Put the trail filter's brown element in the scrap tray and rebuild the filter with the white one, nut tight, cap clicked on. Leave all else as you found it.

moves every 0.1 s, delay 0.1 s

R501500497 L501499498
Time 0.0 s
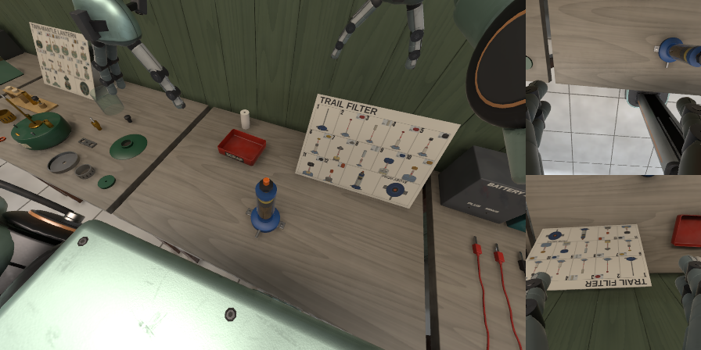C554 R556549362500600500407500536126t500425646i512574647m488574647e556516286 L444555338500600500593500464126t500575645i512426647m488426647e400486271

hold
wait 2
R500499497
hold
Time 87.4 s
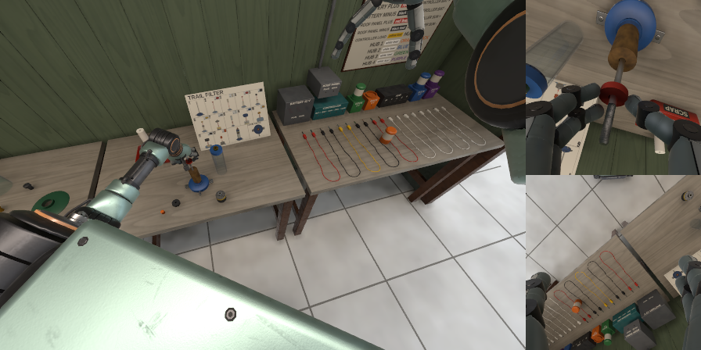C554 R556549362500600500407500536126t500425646i512574647m488574647e557516286 L418665391494590544412516456022t500521645i512479647m488483645e402609288

L502464496t500497499i500504499m500499500
L508474480500503500500
L516490464500505500500i500503499
L526512463500506500500
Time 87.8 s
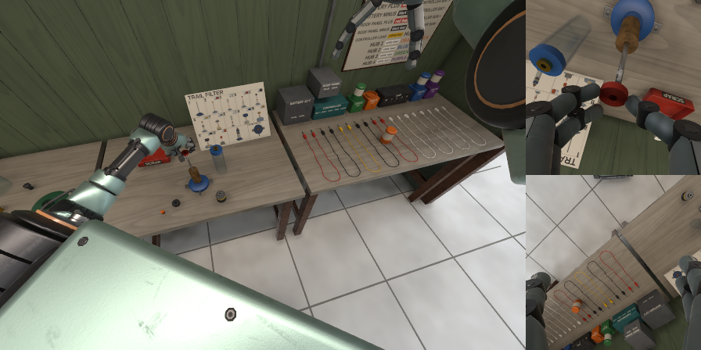C554 R556549362500600500407500536126t500425646i512574647m488574647e556516286 L419652388495590544411516457023t500521645i512479647m488482645e394603287

L534529471500506500500t500496499i500505498
L538539480500506500500t500497499
L538542485500506500500i500505499
L536543487500506500500i500504499
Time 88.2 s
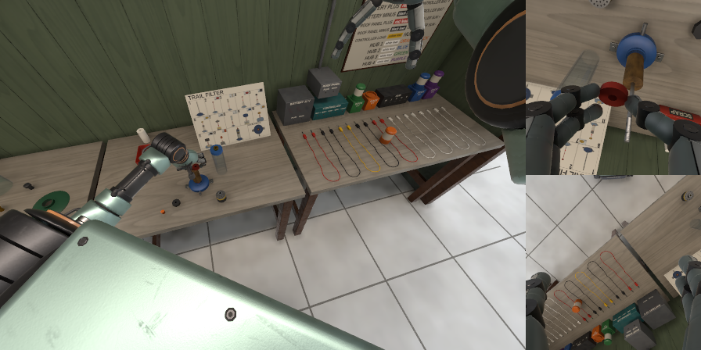C554 R556548362500600500407500536126t500425646i512574647m488574647e557516287 L432662377499590544408516465023t500520645i512479646m488482645e399611279

L533544487500506500500
L527547488500506500500
L520550490500505500500
L512545494500504500500i500505499
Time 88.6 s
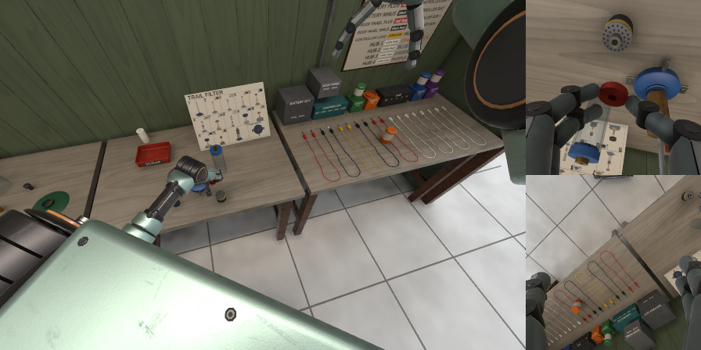C554 R556549362500600500407500536126t500425646i512574647m488574647e556516286 L445682371502590544405516473023t500520645i512479647m488482645e415623271

L506535497500503500500t500496499i500506499m500501500
L502524498500502500500t500495499m500502500
L501514498t500494498i500507498
L500505499t500497499i500505498m500500501
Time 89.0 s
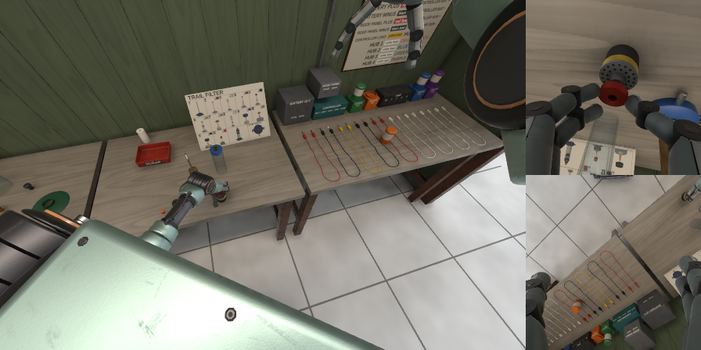C554 R556549362500600500407500536126t500425646i512574647m488574647e556516286 L449698370504590543404516477023t500520645i512479647m488482645e424626270

Lt500498499m500499500
hold
Li500505499
Li500503499
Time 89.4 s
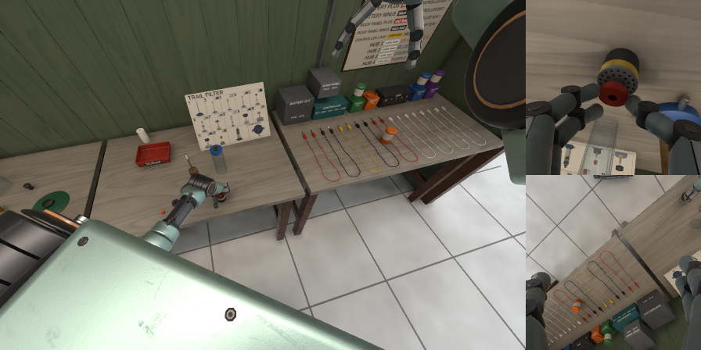C554 R556549362500600500407500536126t500425646i512574647m488574647e556516286 L449700370505590544404516478023t500521645i512479646m488482646e424627271

Lt500499500i500501500
Lt500501500i500499500
Lt500502500i500498500m500498500
Lt500504500i500497500m500496500
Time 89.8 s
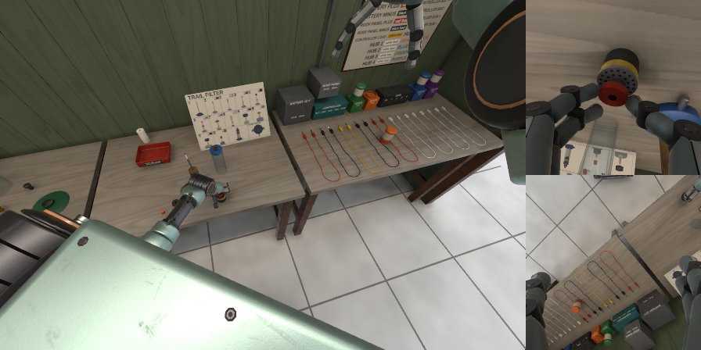C554 R556549362500600500407500536126t500425646i512574647m488574647e556516286 L449700370504590544404516478024t500521645i512478647m488482645e424626270

Lt500504500i500496500m500495501
Lt500505500i500496500m500493501
Lt500504500m500494501
hold
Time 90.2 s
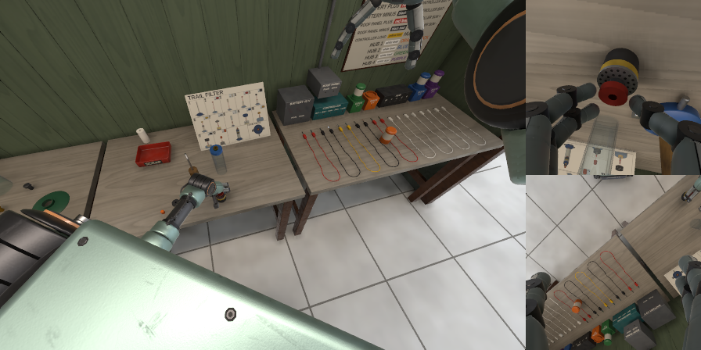C554 R556549362500600500407500536126t500425646i512574647m488574647e556516286 L449699370504590544404516478033t500526645i512474647m488477646e424626271

hold
hold
Lm500499500
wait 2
L500487499t500508500i500492500m500492500
L499474499
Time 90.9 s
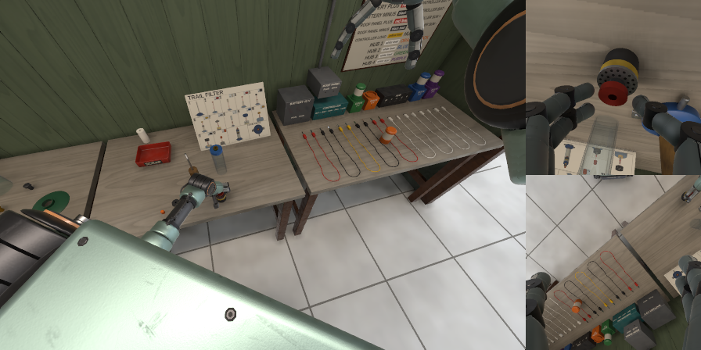C554 R556549362500600500407500536126t500425646i512574647m488574647e556516286 L449700370504590544404516478038t500528645i512473647m488473647e424626271

L491463502500501502500
L482459505500501504500
L467464511499501505500
L456472515499500506500
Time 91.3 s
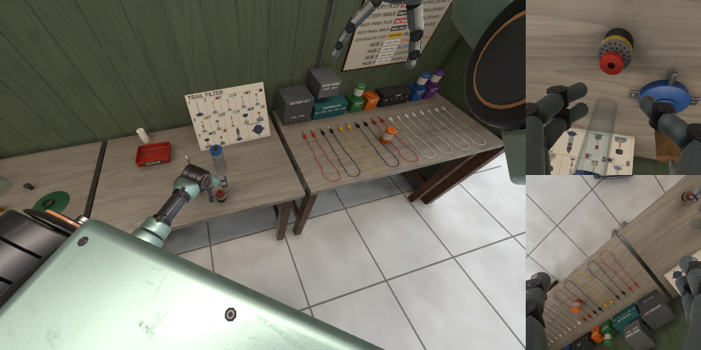C554 R556549362500600500407500536126t500425646i512574647m488574647e556516286 L445686372502590544403513478053t500536645i512465647m488466647e417624271

L450479520499500506500
L454484523499501505500
L463494532499501505500
L473506536500501506500
